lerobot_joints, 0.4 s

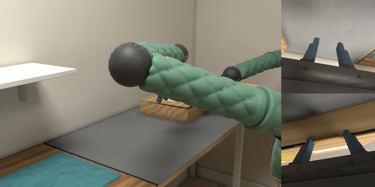R joints 110 67 -109 143 -128 75 -97, 616 -260 89, 67 0 -74, 0 100 0, 70. L joints 122 48 -105 130 -88 80 -100, 624 142 191, 34 0 -94, 0 100 0, 41. Torso joints 461. Base. Camera -121 1277 564, 59 -77 -25, -80 -60 -1
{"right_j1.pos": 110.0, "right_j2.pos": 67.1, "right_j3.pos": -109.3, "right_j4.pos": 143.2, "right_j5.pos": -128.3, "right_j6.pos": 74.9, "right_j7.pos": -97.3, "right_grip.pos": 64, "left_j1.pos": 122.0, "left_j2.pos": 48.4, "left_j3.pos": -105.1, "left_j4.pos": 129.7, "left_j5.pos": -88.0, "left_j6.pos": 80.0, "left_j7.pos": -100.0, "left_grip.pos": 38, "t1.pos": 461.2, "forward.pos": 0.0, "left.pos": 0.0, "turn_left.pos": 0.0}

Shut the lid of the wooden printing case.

{"right_j1.pos": 108.9, "right_j2.pos": 67.4, "right_j3.pos": -109.5, "right_j4.pos": 143.3, "right_j5.pos": -129.9, "right_j6.pos": 73.7, "right_j7.pos": -97.0, "right_grip.pos": 59, "left_j1.pos": 122.0, "left_j2.pos": 48.4, "left_j3.pos": -105.1, "left_j4.pos": 129.7, "left_j5.pos": -88.0, "left_j6.pos": 80.0, "left_j7.pos": -100.0, "left_grip.pos": 38, "t1.pos": 461.3, "forward.pos": 0.0, "left.pos": 0.0, "turn_left.pos": 0.0}
